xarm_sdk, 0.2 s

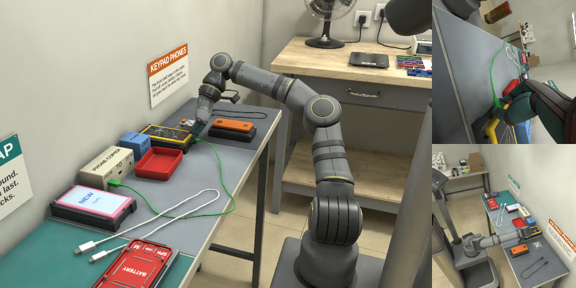R 468 -154 888, 44 11 -89, -24 97 0, 2, tips 18 30 104, 13 51 107, 6 38 52. Base. Camera 68 742 1377, 31 -83 -46, -94 -35 0
arm.set_servo_cartesian([467.9, -154.0, 887.6, 179.8, 26.7, -166.1])
arm.set_gripper_position(17)
arm.move_thumb(17.7, 30.2, 103.6)
arm.move_index(13.1, 50.9, 106.5)
arm.move_middle(5.5, 37.9, 52.3)
base.move(0.0, 0.0, 0.0)

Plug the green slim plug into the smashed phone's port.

arm.set_servo_cartesian([466.4, -153.5, 888.4, 179.9, 26.9, -166.1])
arm.set_gripper_position(36)
arm.move_thumb(17.7, 28.1, 103.6)
arm.move_index(13.1, 51.9, 106.5)
